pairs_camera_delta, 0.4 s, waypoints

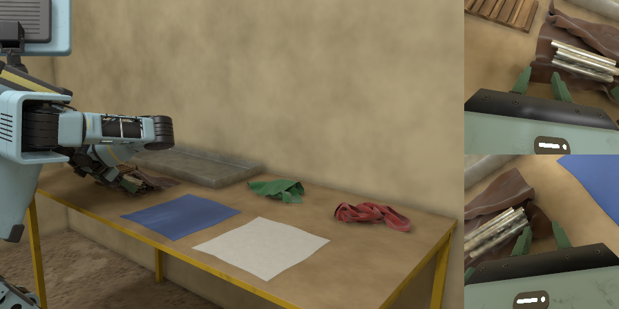R -369 121 1600, 62 60 51, 47 24 -85, 42. L -513 91 1715, 41 54 74, 81 16 -56, 42. Base. Camera 1366, 1 -97 -26

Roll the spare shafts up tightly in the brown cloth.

R: position x=+2 y=+17 z=+6 rotation rx=+0.0 ry=+0.7 rz=+0.1 | L: position x=+1 y=+15 z=+5 rotation rx=+0.0 ry=-0.2 rz=-0.1
